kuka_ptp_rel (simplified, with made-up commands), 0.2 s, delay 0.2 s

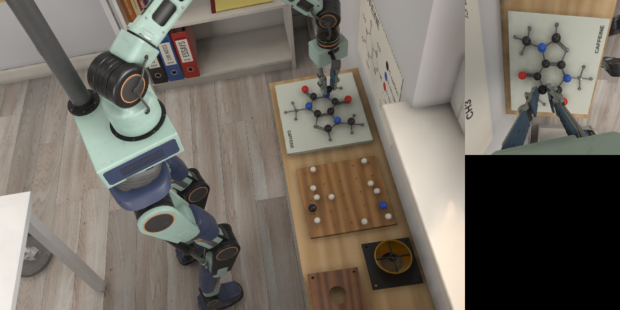R joints -23 64 -39 85 48 48 60, 591 -19 83, -1 -1 -100, -100 5 1, 21. Torso joints 421. Base. Camera 30 -906 1260, 13 57 -81, 88 -44 -16

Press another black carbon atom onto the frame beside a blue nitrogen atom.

PTP_REL {A1 0.07, A2 1.49, A3 0.27, A4 -2.20, A5 -0.03, A6 0.33, A7 1.31}
GRIP(0.3)
